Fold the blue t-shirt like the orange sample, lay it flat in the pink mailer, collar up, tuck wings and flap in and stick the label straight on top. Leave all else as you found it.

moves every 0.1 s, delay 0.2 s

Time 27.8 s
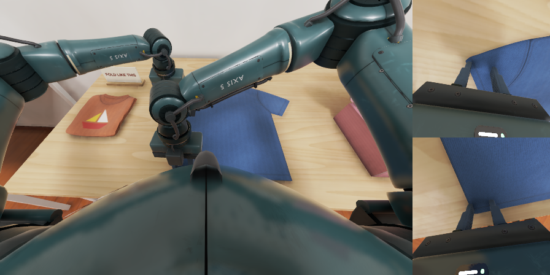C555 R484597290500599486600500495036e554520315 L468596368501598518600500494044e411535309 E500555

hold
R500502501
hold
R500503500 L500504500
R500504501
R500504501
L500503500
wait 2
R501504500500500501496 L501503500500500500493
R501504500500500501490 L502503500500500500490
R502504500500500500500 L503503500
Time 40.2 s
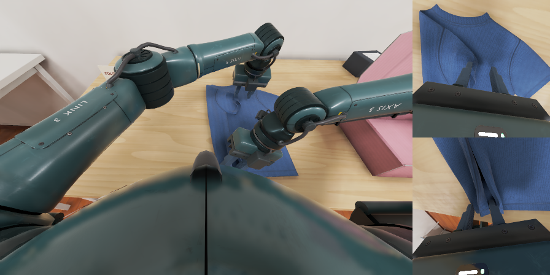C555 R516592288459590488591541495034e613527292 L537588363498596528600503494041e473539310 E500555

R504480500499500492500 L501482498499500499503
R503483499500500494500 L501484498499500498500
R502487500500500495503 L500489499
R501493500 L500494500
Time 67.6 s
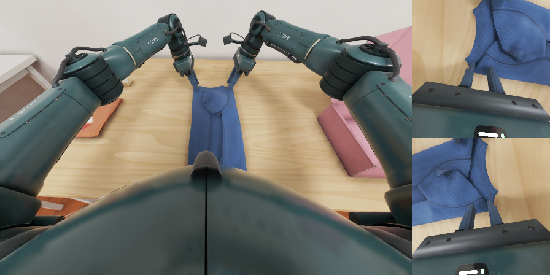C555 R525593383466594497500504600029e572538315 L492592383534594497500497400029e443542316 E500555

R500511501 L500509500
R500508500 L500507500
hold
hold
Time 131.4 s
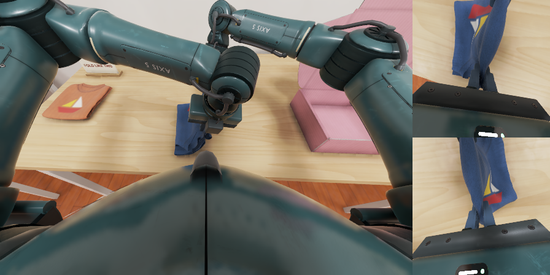C555 R500581347480593469402479500011e569532316 L500580314480593531598521500010e438520314 E500555

R499484500500502500500 L497483500500501500500e496481494
R500483500500502500500 L497482500500502500500
R499482500500502500500 L497482500499503500500
R500481500500503500500 L496482500499503500500
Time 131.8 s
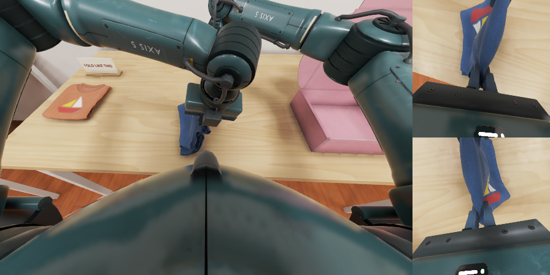C555 R499575347479593470402479502011e568529315 L499573314481593532598521498010e436513312 E500555

R500482500500503500500 L497482500500503500500
R501483500500504500500 L497483500500503501500
R502485499500504500500e502489498 L497485500500504501500e495489495
R503486499500504500500 L497486500500505500500e493486493
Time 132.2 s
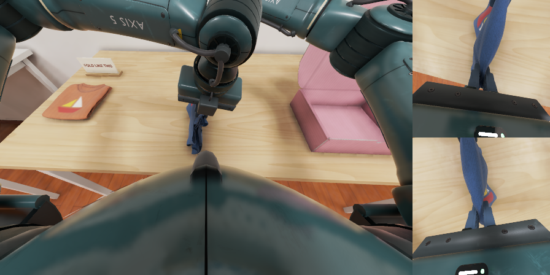C555 R499567347478593471402479506011e569525315 L497565314483593532598521493010e433509311 E500555

R503487499500505500500 L497487500500505500500e492487493
R503488500499507500500 L496488501500506500500e491489493
R505489500499509500500 L496488502500509500500e489492494
R506488500500510500500 L495488502500511500500
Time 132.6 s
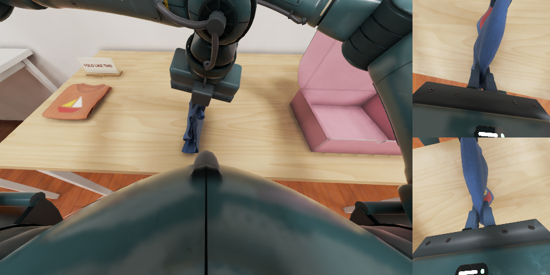C555 R500561347476593472403479514011e570521314 L496559315484593533597521487009e430504308 E500555

R507488499500511500500 L495489502500512500500
R508490499500513500500 L494489503500512500500
R508491499500514500500 L493490504500513500500
R509490498500515500500 L493491504500515500500
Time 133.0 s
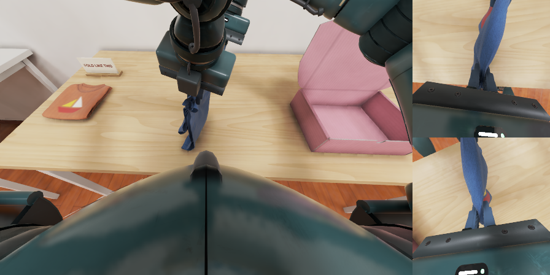C555 R503556347472593476407479529011e575519312 L494554316490593535593521471009e425502306 E500555

R509491497500515500500 L494492505500515500500
R509492497500515500500 L494492505500515500500
R509493497500515500500 L494493506500515500500
R508494496500515500500 L494494506500515500500
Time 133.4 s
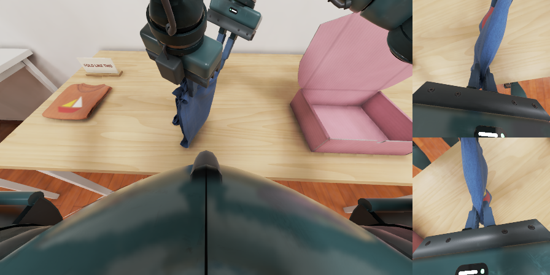C555 R507552345467593483415479549010e582517310 L491550318498593537585521451009e418503304 E500555

R508495495499515500500 L495495505500515500500
R507496495499514500500 L495496505500514500500
R507497495500513500500 L496497506500513500500
R506498495500513500500 L496498506500513500500
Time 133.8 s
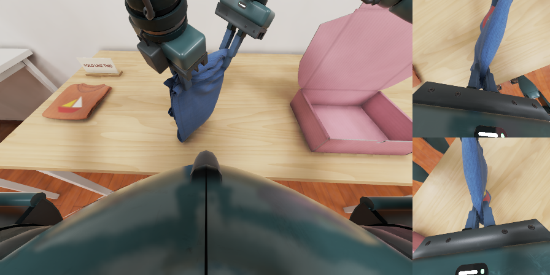C555 R511549344464593491429479567010e589515306 L488547320507593536571521433009e411507302 E500555

R507498495500513500500 L497497505500513500500
R506497494500513500500e511492491 L497497505500513500500
R506497494500513500500 L497498506500513501500
R506498494500513500500 L498499506500513500500
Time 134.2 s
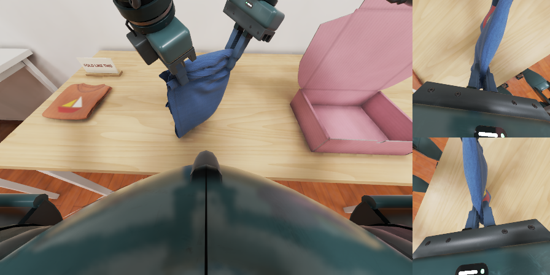C555 R513548341463593498443479580010e595513303 L487546323514593534557521420009e406510301 E500555

R505499494500513500500 L499499506500513500500
R505499494500513499500 L498498506500512500500
R505498493500512500500 L498498506500512500500
R505498493499512500500 L499499507500513500500
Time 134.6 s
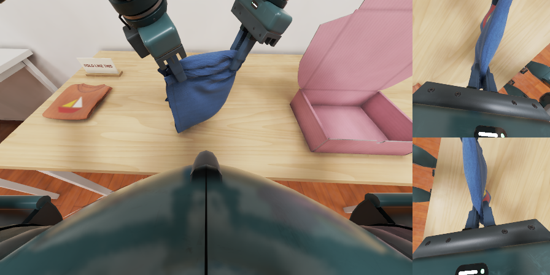C555 R516547339464593506460479589010e600511299 L486546325520593531540521411009e403513301 E500555

R505499493499513500500 L500499507500513500500
R505499494500513500500 L500499507500513500500
R504499494500512500500 L501499506500512501500
R504499494500512499500 L501500506500511501500
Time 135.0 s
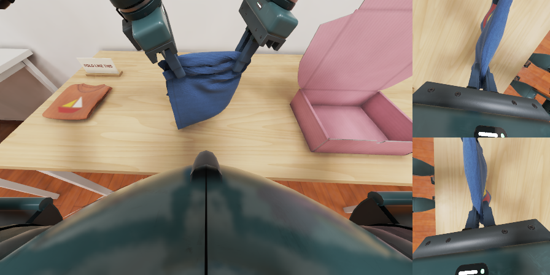C555 R518547336465593512478480595010e603509296 L486545328526593526522521405009e401516301 E500555

R504500494500510499500 L501499506500510500500
R503500495500509500500 L501499505500509500500
R502500496500508500500 L501500504500508500500
R502500496500506500500e501494495 L500500503500506500500
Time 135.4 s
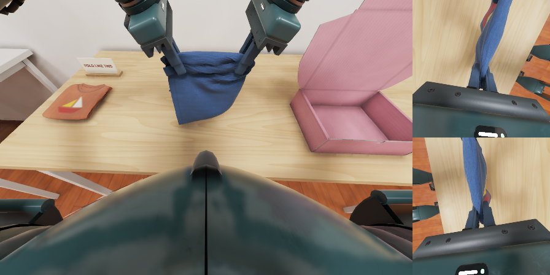C555 R519546333468593518494479598010e605507293 L487545331530593522506521402009e401518302 E500555

R501500497500505500500 L500500503500504500500
R501499498 L500500502500503501500
R501500499500502499500 L500500501500502501500
hold
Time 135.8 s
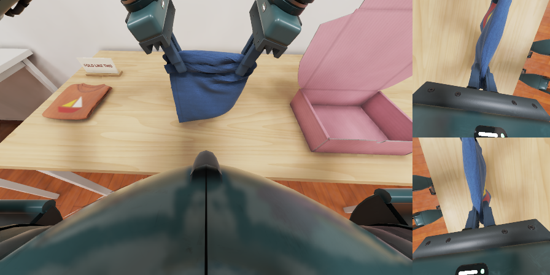C555 R519546332469593521503479598010e606505291 L487544332532593519498521402009e402520302 E500555

hold
R501500500500499500500
hold
hold
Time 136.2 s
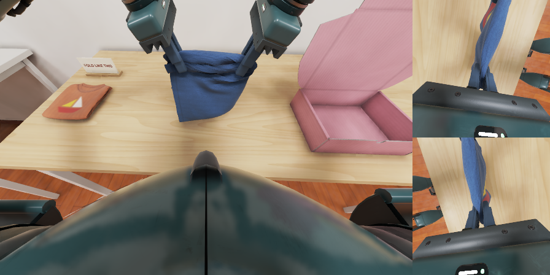C555 R520546331470593521504479598010e605505291 L488545332532593519496521402009e402520302 E500555

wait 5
R500500504 L499500505
R500500509 L499500510
R501500515 L499501515
R501500519 L499501519
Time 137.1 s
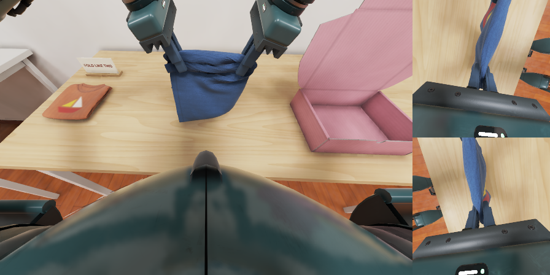C555 R520546332470593521504479598010e605505291 L488544333532593519496521402009e402520303 E500555

R501500523 L499501523
R501500526 L499501526
R501501528 L499501527
R501501528500500500500 L499501527e510497505
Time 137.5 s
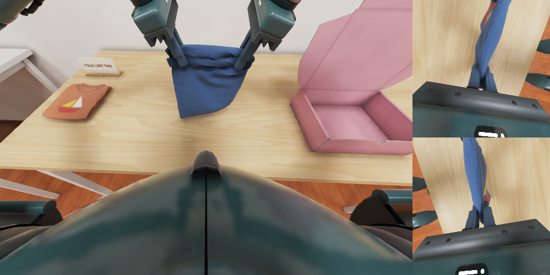C555 R520546340470593521504479598010e603506294 L488545341532593518496521402009e405521304 E500555

R501501525 L499501525
R501501522 L499501522
R501501519 L499501519
R501502517 L499502516
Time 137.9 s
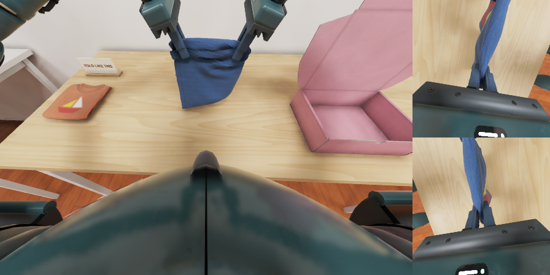C555 R520547351470593521504480598010e599508298 L488545352532593518496521402009e409521307 E500555

R501503513 L499503513
R501505510 L499505510
R501508508 L499508508
R501512506 L499512506
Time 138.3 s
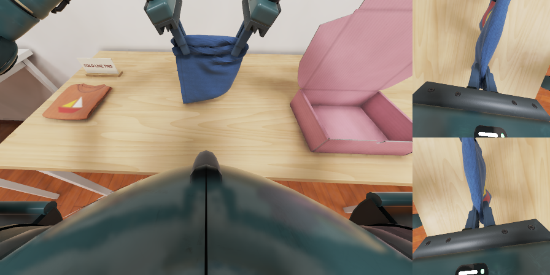C555 R520548358470593521504479598010e595509301 L488546359532593519496521402009e412521308 E500555

R501515504 L499515504
R501515500 L498516500
R501516493e505503498 L498516493
R500518487e508501495 L499517487
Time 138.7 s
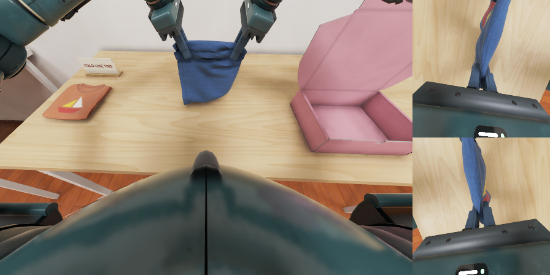C555 R520553361470593521504479598010e595511302 L488551362532593519496521402009e413523309 E500555

R501518482e510503495 L499517483
R501518479 L498518479
R501519479 L498518478
R500519479 L499518479
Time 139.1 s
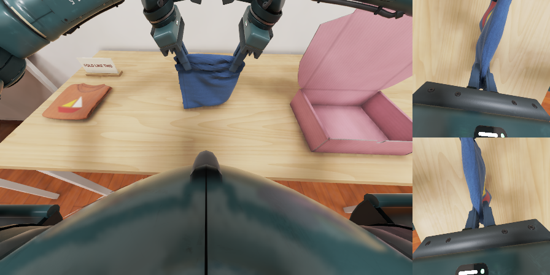C555 R520560356470593521504479598010e598512301 L488558357532593519496521402009e409527308 E500555

R500518480 L499518480
R501517480 L499517480
R501516480 L499516480
R501517480 L499516480
